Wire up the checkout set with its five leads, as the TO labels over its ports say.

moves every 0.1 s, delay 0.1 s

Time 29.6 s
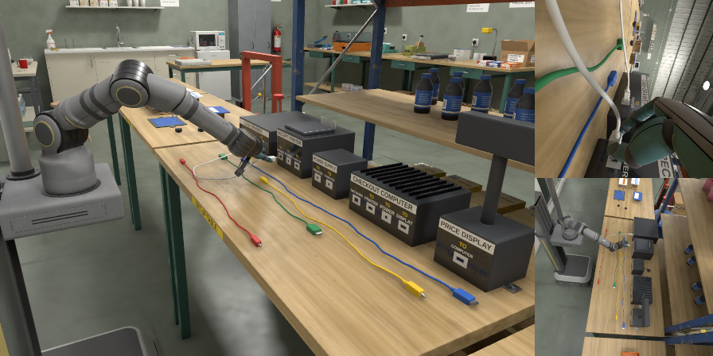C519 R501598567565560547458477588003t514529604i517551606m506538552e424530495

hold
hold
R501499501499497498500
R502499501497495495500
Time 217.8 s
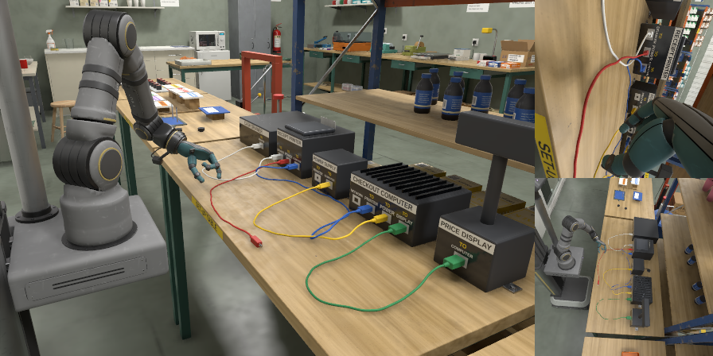C519 R466593506543562434585497553023t513515605i513564605m505537562e427503467

B500433501
B500429502
B500429502
B500431502
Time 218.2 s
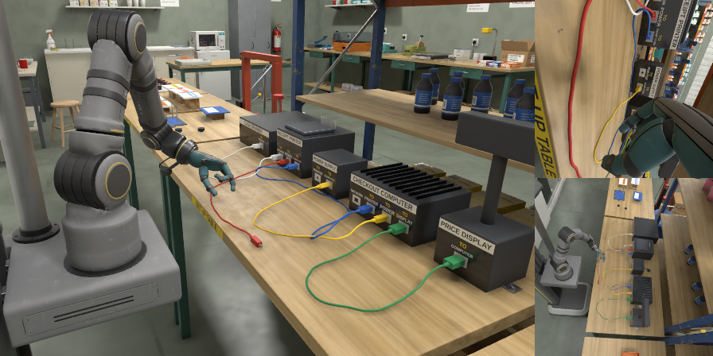C519 R478593482543562434585497553023t513515605i513564605m505537562e440503443

B500436501
B501443501
B501453501
B500465500
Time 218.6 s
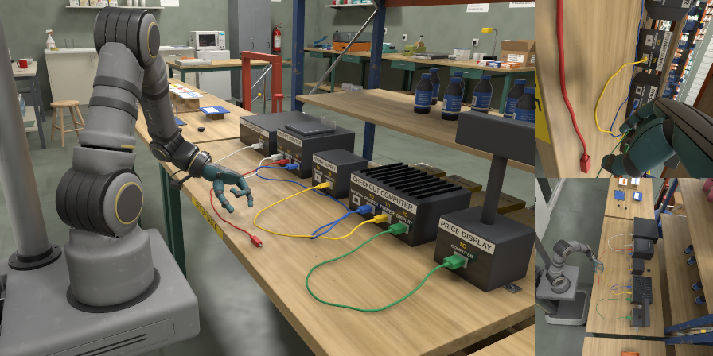C519 R490593461544562435584497554023t513515605i513564605m505537562e450503423

B499478500
hold
hold
hold
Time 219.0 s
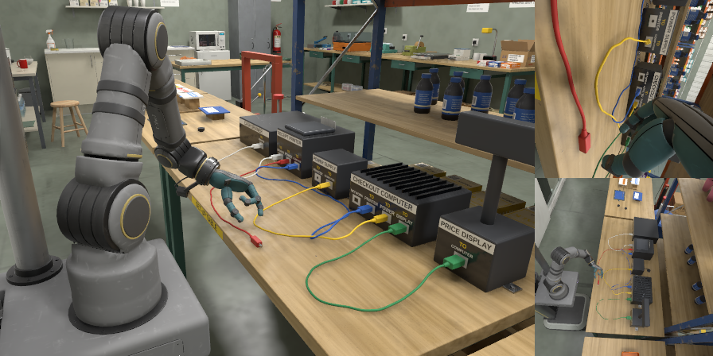C519 R493593454544562435584497554023t513515605i513564605m505537562e453503418

hold
hold
R504502494
R507505489500501500500
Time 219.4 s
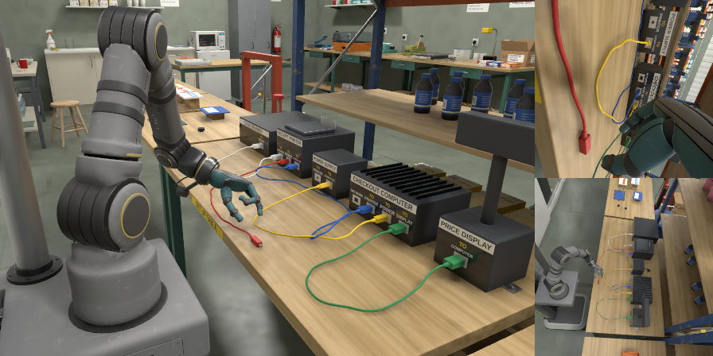C519 R493593454544562435584497554023t513515605i513564605m505537562e453503418

R508506486
R507506487
R505503491
R503502495
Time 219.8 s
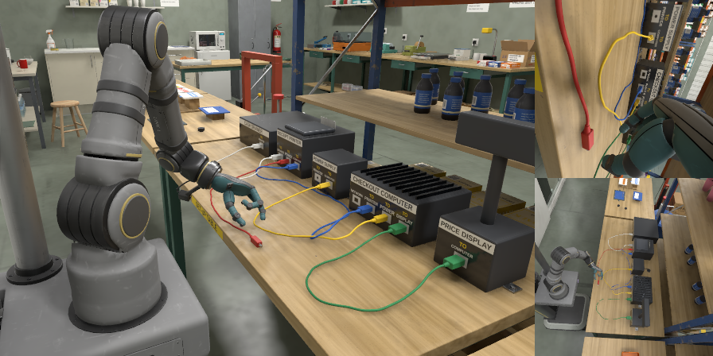C519 R495595451543562434585497553023t513515605i513564605m505537562e453502418

hold
hold
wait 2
R501506500t500503500i500498500
R501512500t500505500i500496500
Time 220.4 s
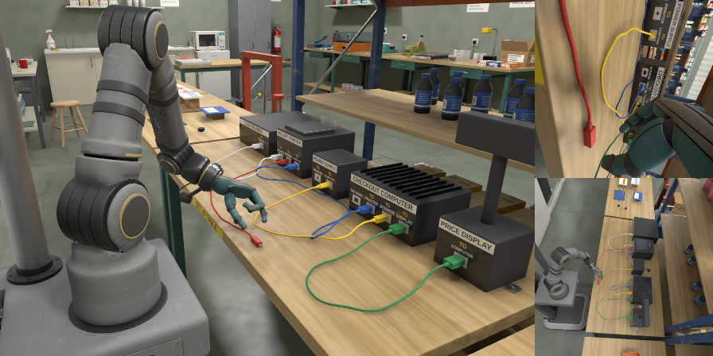C519 R495595450543562434585497553023t513515605i513564605m505537562e453502418

R501519500500500499500t500505500i500496500
R501522500t500505500i500496500
R501521500t500504500i500496500
R501519500t500504500i500496500
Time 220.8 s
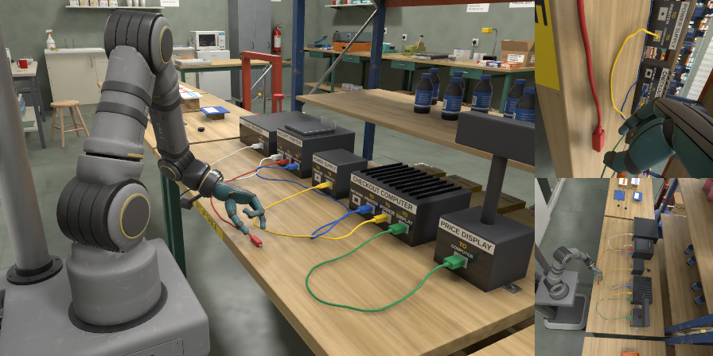C519 R495600450544561434585497553015t513521605i513559605m506537562e455505423

R501514500t500505500i500496500
R501509500i500496500
R500505499t500504500i500496500
Rt500505500i500496500
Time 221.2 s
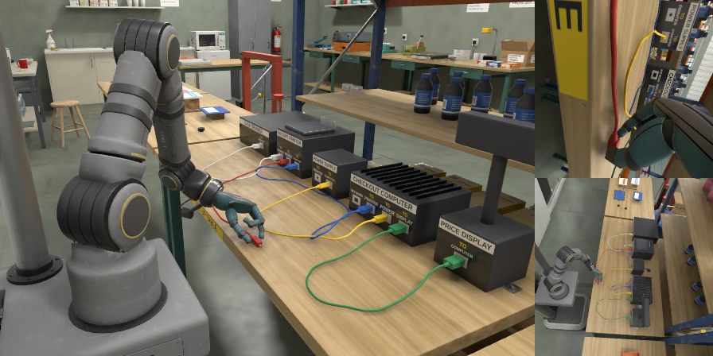C519 R496605450544561434585496553008t513525605i513555605m506537562e456507426

Rt500505500i500496500
Rt500505500i500495500
Rt501502500i500498500
Rt501507498i501493498
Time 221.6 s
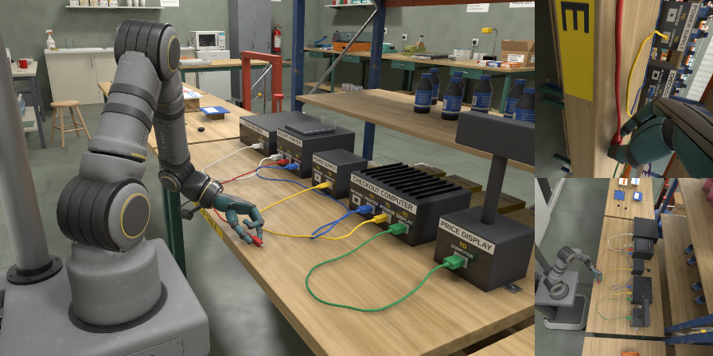C519 R495605450544561434585496553003t512529605i513551606m506537562e456507426

Rt502513495i502488495m500500497
Rt502509497i502492497
R501498500500499500500i501493497
R501489500500498500500m500500497
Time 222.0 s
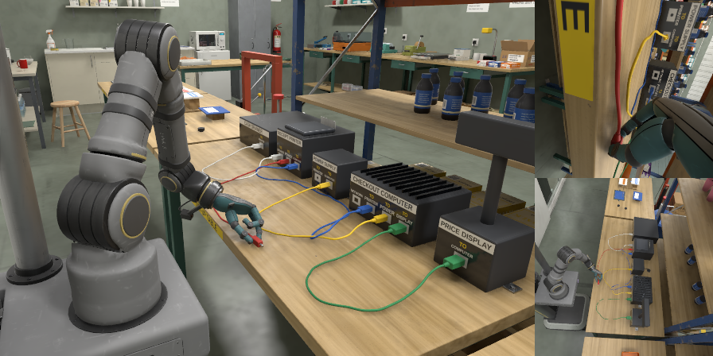C519 R495605450544561434585496553002t512530605i513551605m506537559e456507426

R501478501500496500500
R503466506500491500500
R505459514500485500500m500500497
R510460528500478500500
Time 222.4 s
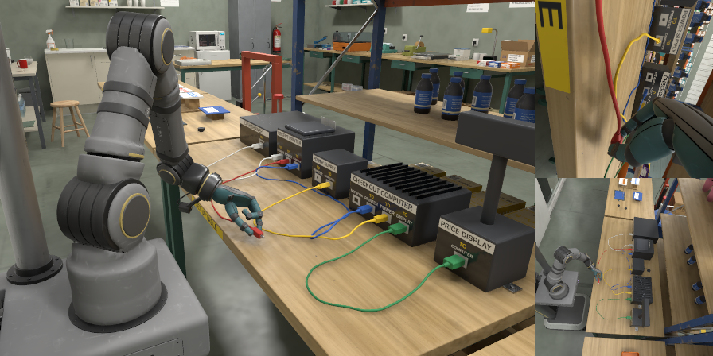C519 R496597452548561438581496559002t513530605i513551605m506537557e454503419

R513467540500472500500
R516477549500468500500t500508497m500500498
R518486553500466499500
R518493553501465499500t501510496i502491497m500500498
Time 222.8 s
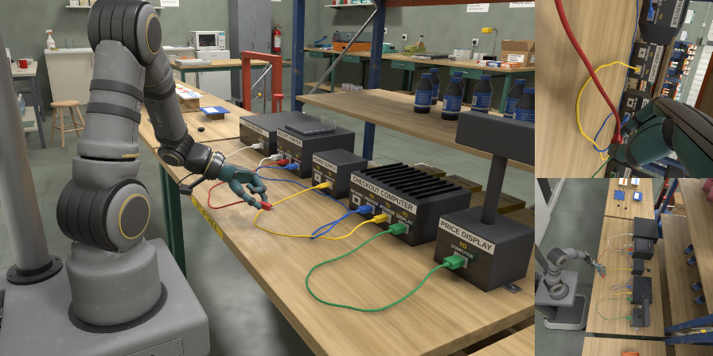C519 R500589465565561455560497580002t512530604i513551605m506537554e452500412

R518497552501465499500t501512496i502489496
R518499551501465500500t501513496i502487496m500501499
R519499550501465500500t502515495i502485495
R519499550500464500500t502517494i502484494
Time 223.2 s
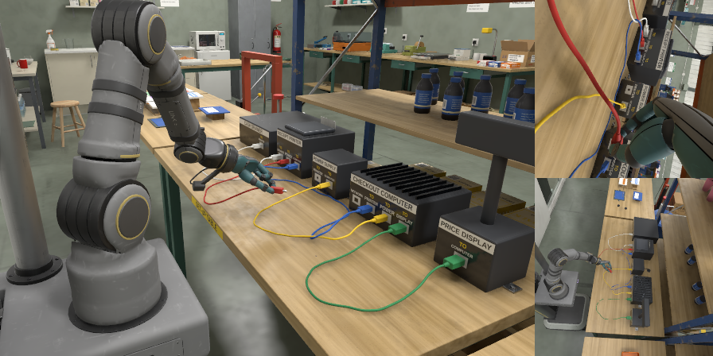C519 R506588482577561481527496596001t512530604i513550605m506538553e455501413

R519499550500464500500t502517493i503483493
R520501551500464500500
R521503551500464500500
R524506551500466501500
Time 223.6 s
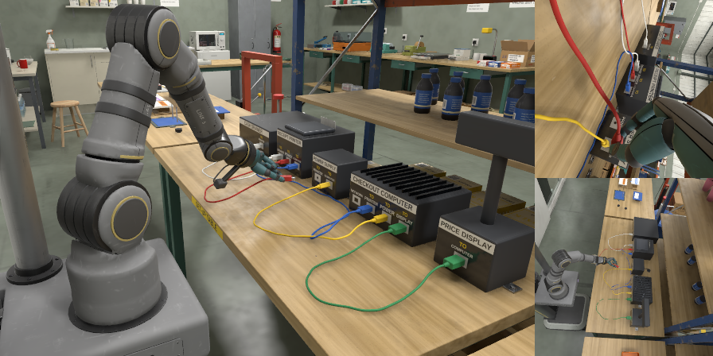C519 R511587499579560510491495599001t512531604i513550605m506538553e460503415

R526510549500468501500
R529515543500472501500
R530518536500476501500
R529520527501482501500
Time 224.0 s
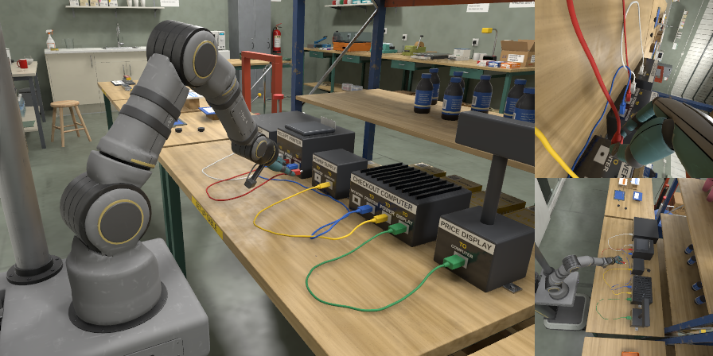C519 R518591514572561533461497592001t512531604i513550605m506538553e476511418

R526519518501488501500
R520516511
R515512507501497500500t503514495i503485495
R508508504t502509497i502491497
